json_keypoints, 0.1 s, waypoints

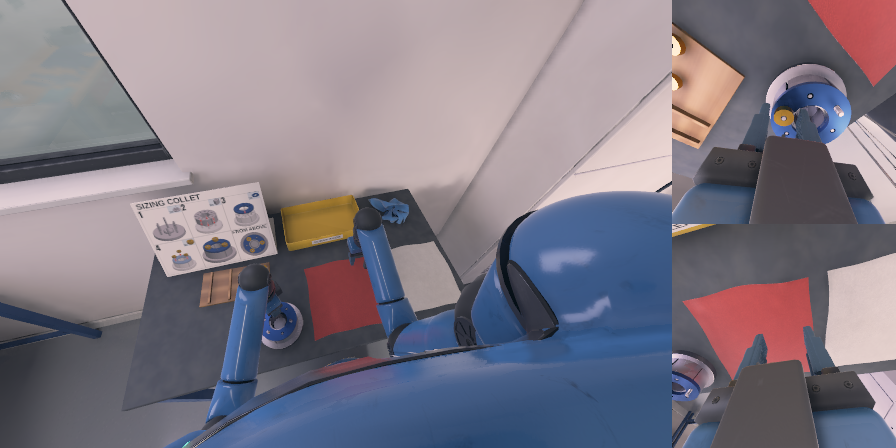R 430 -259 117, 0 1 -100, -15 -99 -1, 54. L 399 71 82, 0 2 -100, -95 -31 -1, 39. Base. Camera 98 -28 876, 54 -22 -81, -38 -92 0
{"right": {"points": [429.5, -260.1, 237.0, 435.6, -222.9, 117.2, 424.4, -295.9, 116.7]}, "left": {"points": [398.6, 68.0, 201.6, 370.3, 61.3, 81.4, 426.8, 79.8, 81.8]}, "base": [0.0, 0.0, 0.000]}

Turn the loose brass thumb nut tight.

{"right": {"points": [429.7, -260.2, 236.7, 435.8, -223.1, 116.9, 424.6, -296.1, 116.5]}, "left": {"points": [399.2, 68.1, 202.1, 381.7, 45.8, 81.8, 414.7, 95.2, 82.5]}, "base": [0.2, -0.2, 0.000]}
